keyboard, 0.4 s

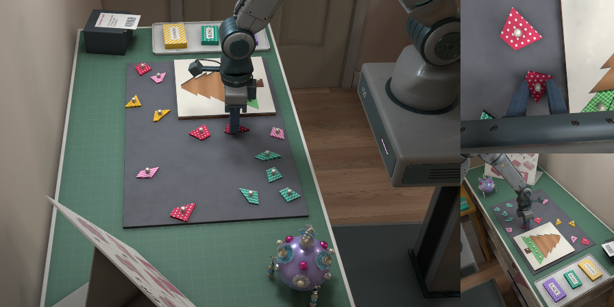R 34 896 1098, 1 100 0, -2 0 100, 25. Camera 924, 2 67 74, 100 -3 0

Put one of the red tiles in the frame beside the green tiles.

> f1 q1 x18
